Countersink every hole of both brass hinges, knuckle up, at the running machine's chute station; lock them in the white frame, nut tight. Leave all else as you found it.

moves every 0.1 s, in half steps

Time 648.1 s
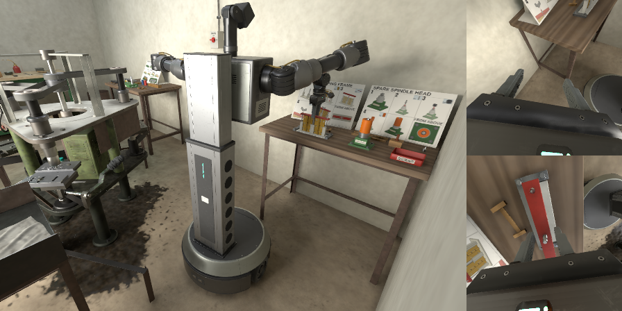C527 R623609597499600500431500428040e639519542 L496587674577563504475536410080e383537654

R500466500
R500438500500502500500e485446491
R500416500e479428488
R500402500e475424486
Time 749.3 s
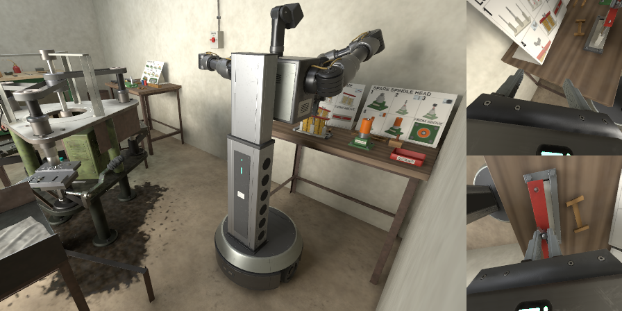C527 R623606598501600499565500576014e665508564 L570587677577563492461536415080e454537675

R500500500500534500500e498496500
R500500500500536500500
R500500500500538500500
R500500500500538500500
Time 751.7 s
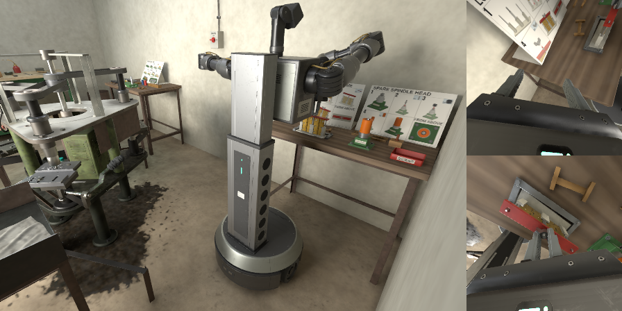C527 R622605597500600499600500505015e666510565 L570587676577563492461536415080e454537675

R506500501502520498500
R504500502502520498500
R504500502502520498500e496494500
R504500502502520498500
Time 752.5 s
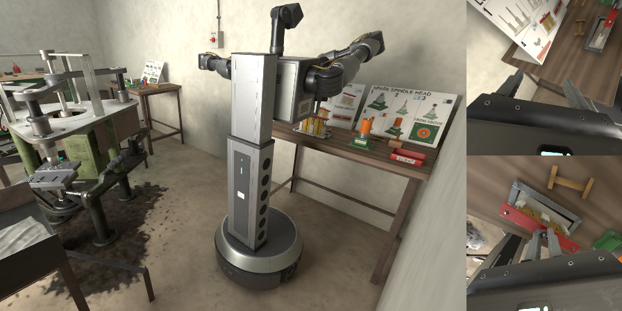C527 R622606597500600499600500498014e666509564 L570587677577563492461536415080e454537675

hold
hold
hold
hold
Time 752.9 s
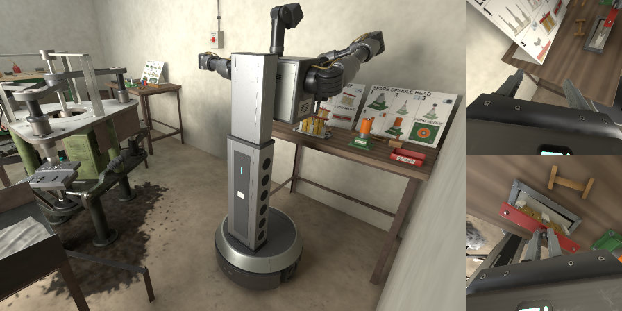C527 R622606597500600499600500498014e666509564 L570587677577563492461536415080e454537675

hold
hold
hold
hold
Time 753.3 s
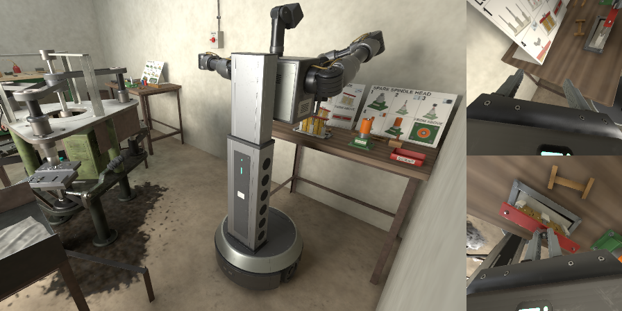C527 R622606597500600499600500498014e666509564 L570587677577563492461536415080e454537675

hold
hold
hold
hold
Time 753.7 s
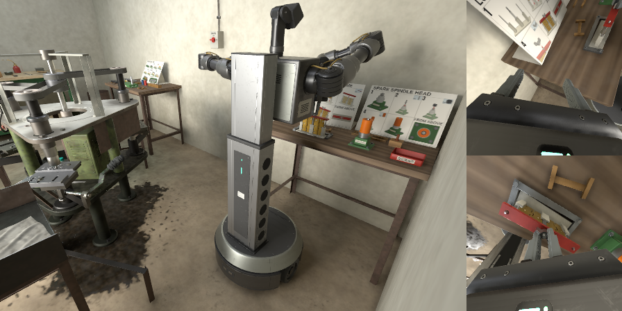C527 R622606597500600499600500498014e666509564 L570587677577563492461536415080e454537675

hold
hold
hold
hold
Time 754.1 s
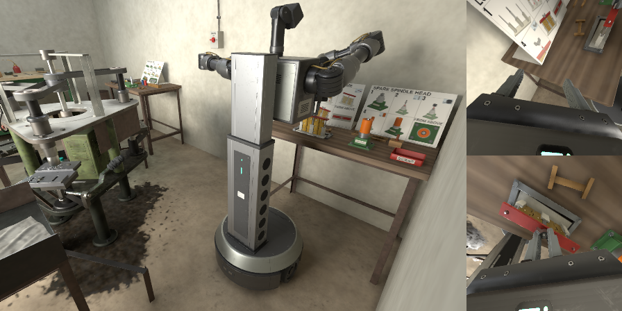C527 R622606597500600499600500498014e666509564 L570587677577563492461536415080e454537675

hold
hold
hold
hold
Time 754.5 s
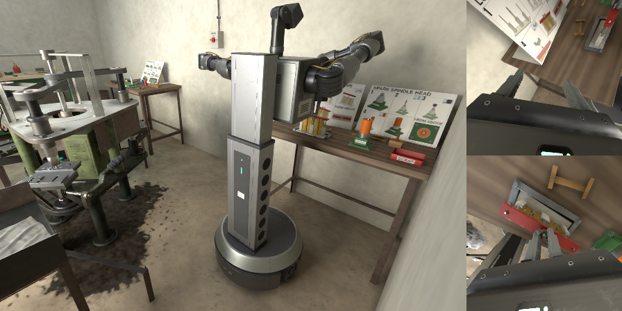C527 R622606597500600499600500498014e666509564 L570587677577563492461536415080e454537675

hold
hold
hold
hold
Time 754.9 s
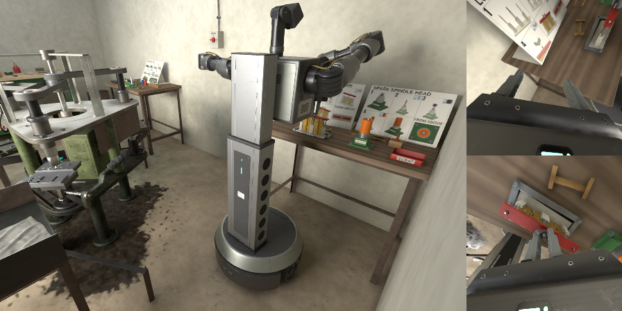C527 R622606597500600499600500498014e666509564 L570587677577563492461536415080e454537675

hold
hold
hold
hold
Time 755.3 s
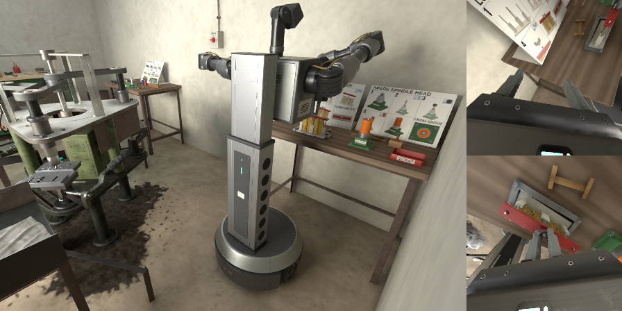C527 R622606597500600499600500498014e666509564 L570587677577563492461536415080e454537675

hold
hold
hold
hold
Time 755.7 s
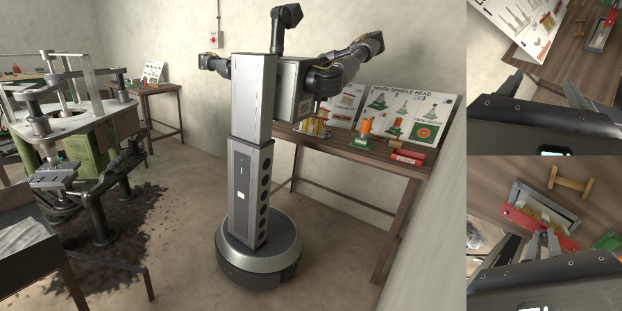C527 R622606597500600499600500498014e666509564 L570587677577563492461536415080e454537675

R502500502500502500540
R502500502500502500540
R502500502500502500540
R502500498500502500529
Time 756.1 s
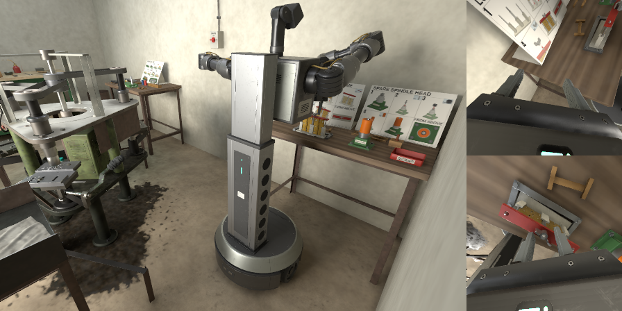C527 R622606597500600499600500498046e666509564 L570587677577563492461536415080e454537675

R500500498
hold
R500496500
R500482500
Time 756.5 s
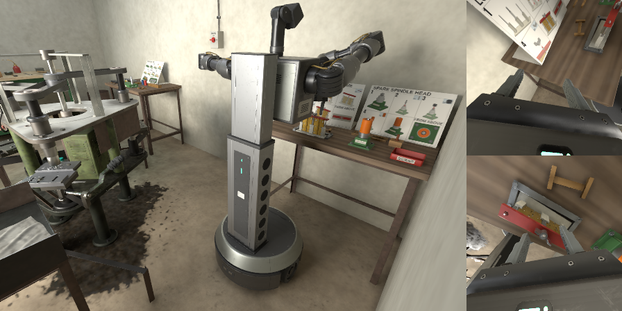C527 R622606597500600499600500497060e666509564 L570587677577563492461536415080e454537675

R500464498
R501440494
R502422484
R506420459
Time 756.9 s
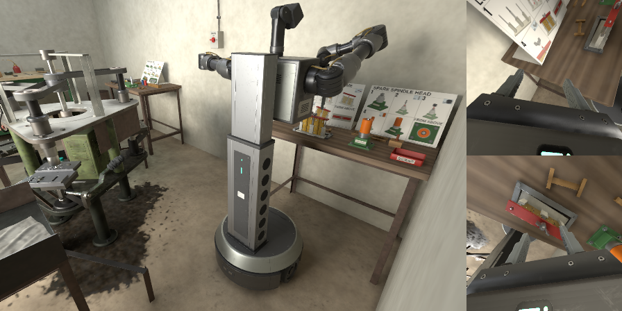C527 R623595596500600499600500497060e666502559 L570587677577563491461536415080e454537675

R512432435
R516446420
R516458420
R512470435
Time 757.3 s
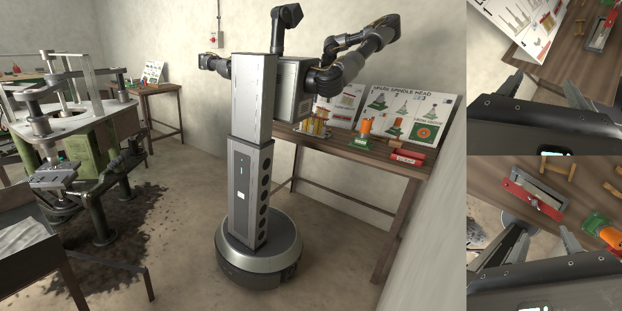C527 R625584584500600499600500497060e670493545 L570587677577563491461536415080e454537675

R508480455
R504490476
hold
hold
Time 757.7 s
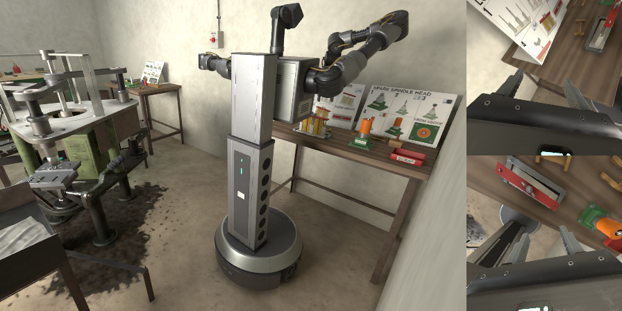C527 R626580576500600499600500497060e672492539 L570587677577563492461536415080e454537675

hold
hold
hold
hold
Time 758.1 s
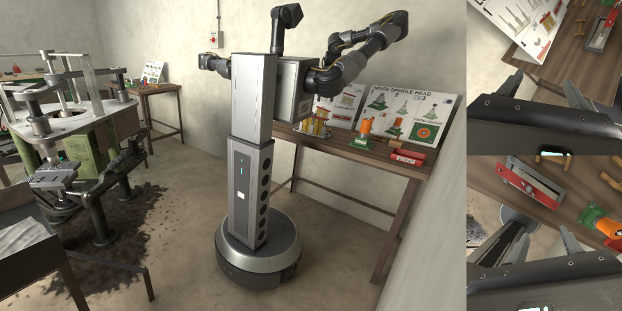C527 R626581576500600499600500497060e672492539 L570587677577563492461536415080e454537675

hold
hold
hold
hold
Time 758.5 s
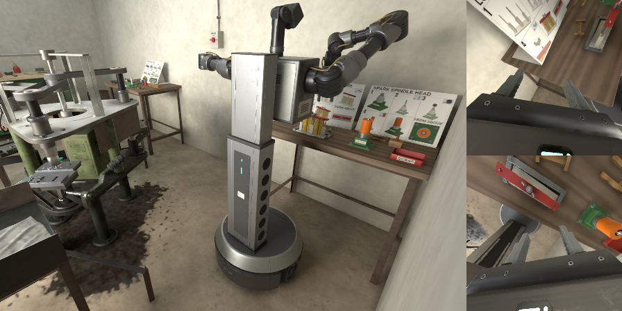C527 R626581576500600499600500497060e672492539 L570587677577563492461536415080e454537675

hold
hold
hold
hold
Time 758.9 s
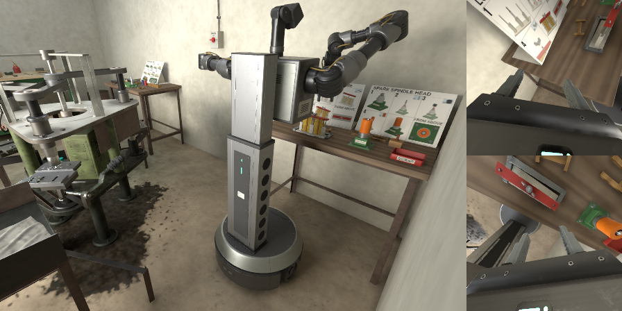C527 R626581576500600499600500497060e672492539 L570587677577563492461536415080e454537675

hold
hold
hold
hold
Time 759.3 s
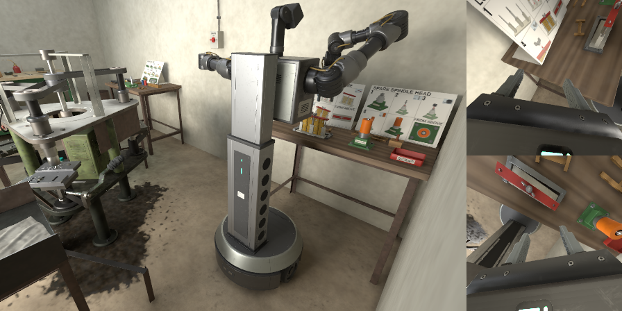C527 R626581576500600499600500497060e672492539 L570587677577563492461536415080e454537675

hold
hold
hold
hold
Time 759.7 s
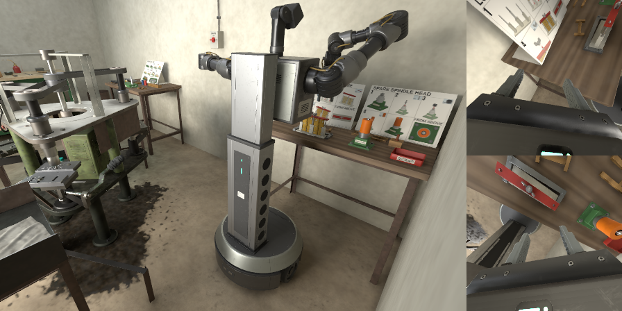C527 R626581576500600499600500497060e672492539 L570587677577563492461536415080e454537675

hold
hold
hold
hold
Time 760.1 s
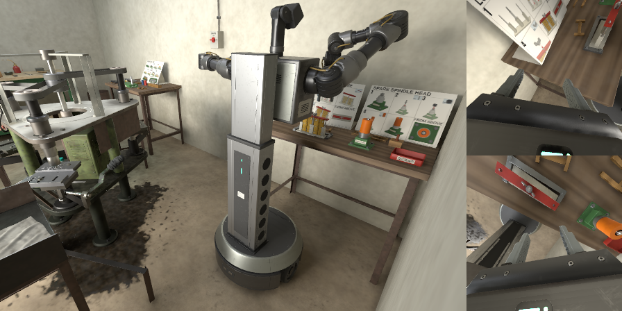C527 R626581576500600499600500497060e672492539 L570587677577563492461536415080e454537675

hold
hold
hold
hold
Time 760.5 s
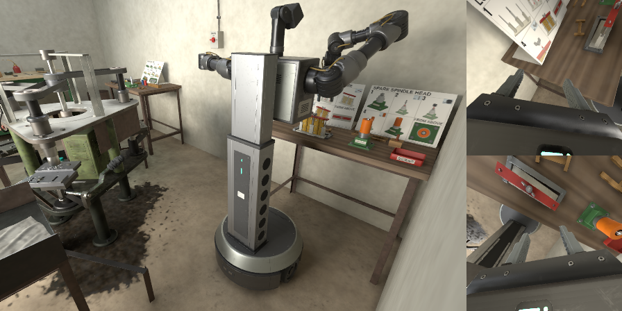C527 R626581576500600499600500497060e672492539 L570587677577563492461536415080e454537675

hold
hold
hold
hold
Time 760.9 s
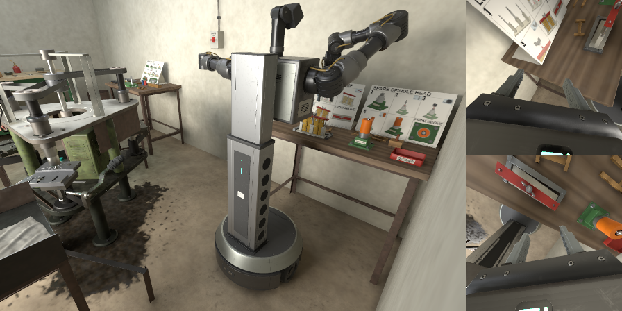C527 R626581576500600499600500497060e672492539 L570587677577563492461536415080e454537675

done
